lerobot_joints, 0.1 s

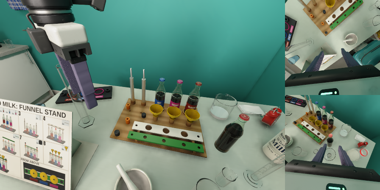R joints 65 97 -35 121 109 -76 -1, 415 -355 316, 52 30 -80, 50 -87 0, 51. L joints 147 47 -118 109 -50 95 -157, 361 222 336, -1 1 -100, -53 -85 0, 76. Torso joints 396. Base. Head 12 38. Camera 154 18 528, 77 16 -61, 21 -98 0
{"right_j1.pos": 64.7, "right_j2.pos": 97.1, "right_j3.pos": -35.2, "right_j4.pos": 121.0, "right_j5.pos": 109.3, "right_j6.pos": -76.1, "right_j7.pos": -0.7, "right_grip.pos": 39, "left_j1.pos": 147.3, "left_j2.pos": 46.6, "left_j3.pos": -117.5, "left_j4.pos": 109.3, "left_j5.pos": -49.7, "left_j6.pos": 95.5, "left_j7.pos": -156.8, "left_grip.pos": 59, "t1.pos": 396.2, "forward.pos": 0.0, "left.pos": 0.0, "turn_left.pos": 0.0, "pan.pos": 12.0, "tilt.pos": 38.0}

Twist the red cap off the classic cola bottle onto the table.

{"right_j1.pos": 63.5, "right_j2.pos": 85.2, "right_j3.pos": -34.0, "right_j4.pos": 119.2, "right_j5.pos": 102.3, "right_j6.pos": -75.7, "right_j7.pos": 1.5, "right_grip.pos": 39, "left_j1.pos": 143.1, "left_j2.pos": 50.1, "left_j3.pos": -117.3, "left_j4.pos": 115.7, "left_j5.pos": -59.3, "left_j6.pos": 81.9, "left_j7.pos": -154.6, "left_grip.pos": 59, "t1.pos": 396.2, "forward.pos": -0.2, "left.pos": 0.0, "turn_left.pos": 0.0, "pan.pos": 12.0, "tilt.pos": 37.9}
